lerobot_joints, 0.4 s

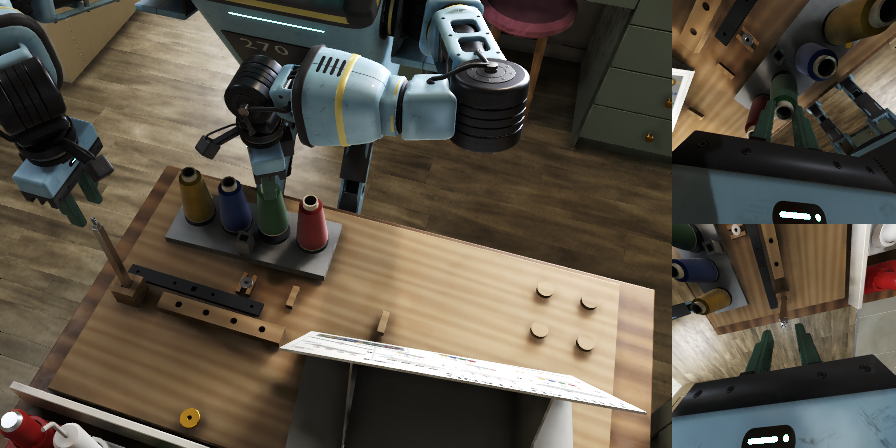R joints 134 22 -88 72 102 -102 -38, 583 -133 265, 0 1 -100, 100 -1 -1, 32. L joints 136 25 -98 117 104 -82 32, 397 60 166, 0 -1 -100, -85 -53 1, 25. Torso joints 385. Base. Camera 985 360 966, -56 -17 -81, -30 95 0
{"right_j1.pos": 134.1, "right_j2.pos": 22.2, "right_j3.pos": -87.5, "right_j4.pos": 72.3, "right_j5.pos": 101.9, "right_j6.pos": -102.0, "right_j7.pos": -37.6, "right_grip.pos": 29, "left_j1.pos": 135.9, "left_j2.pos": 25.4, "left_j3.pos": -97.8, "left_j4.pos": 117.4, "left_j5.pos": 104.0, "left_j6.pos": -82.1, "left_j7.pos": 31.7, "left_grip.pos": 22, "t1.pos": 385.2, "forward.pos": 0.0, "left.pos": 0.0, "turn_left.pos": 0.0}

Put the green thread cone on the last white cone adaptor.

{"right_j1.pos": 134.1, "right_j2.pos": 22.2, "right_j3.pos": -87.5, "right_j4.pos": 72.2, "right_j5.pos": 101.9, "right_j6.pos": -102.1, "right_j7.pos": -37.7, "right_grip.pos": 29, "left_j1.pos": 134.5, "left_j2.pos": 25.2, "left_j3.pos": -99.4, "left_j4.pos": 117.8, "left_j5.pos": 101.8, "left_j6.pos": -80.5, "left_j7.pos": 32.2, "left_grip.pos": 0, "t1.pos": 384.9, "forward.pos": -0.1, "left.pos": 0.0, "turn_left.pos": 0.0}
